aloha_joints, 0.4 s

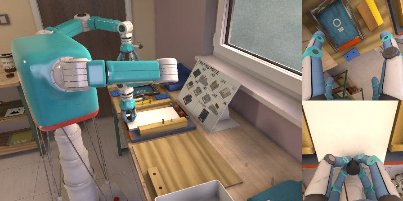R joints 81 32 -100 119 70 -70 -101, 300 -95 48, 2 -4 -100, -88 -47 0, 9, tips 0 -11 120, 11 0 122, 0 12 121, -11 0 121. L joints 87 57 -77 100 -82 86 -29, 471 211 236, 0 0 -100, 0 -100 0, 126, tips 0 73 123, 73 0 123, 0 -73 123, -73 0 123. Torso joints 470. Base. Camera -134 -1009 703, 46 75 -48, 84 -54 -3
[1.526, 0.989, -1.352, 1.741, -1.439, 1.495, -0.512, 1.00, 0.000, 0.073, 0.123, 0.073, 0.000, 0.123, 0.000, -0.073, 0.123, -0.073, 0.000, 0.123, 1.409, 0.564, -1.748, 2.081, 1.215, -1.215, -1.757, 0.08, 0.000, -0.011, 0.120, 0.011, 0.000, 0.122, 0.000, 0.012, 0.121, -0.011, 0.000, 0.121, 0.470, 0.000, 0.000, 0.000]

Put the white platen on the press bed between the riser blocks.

[1.526, 0.989, -1.352, 1.741, -1.439, 1.495, -0.511, 1.00, 0.000, 0.073, 0.123, 0.073, 0.000, 0.123, 0.000, -0.073, 0.123, -0.073, 0.000, 0.123, 1.405, 0.573, -1.748, 2.074, 1.216, -1.204, -1.774, 0.00, 0.000, 0.017, 0.095, -0.029, -0.002, 0.078, 0.001, -0.024, 0.089, 0.025, -0.003, 0.092, 0.470, 0.000, 0.000, 0.000]
